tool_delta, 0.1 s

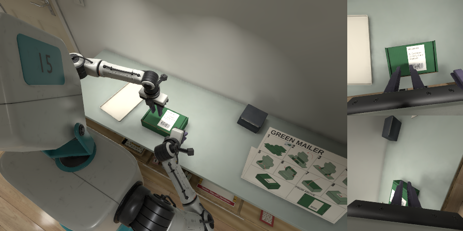R 65 862 467, 34 69 64, -25 72 -65, 14. L -73 845 596, 5 99 9, 88 0 -48, 30. Base. Camera 1776, 1 83 56, 100 -2 0

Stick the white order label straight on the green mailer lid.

R500500500500500500500 L507470482500499500500 B500500500
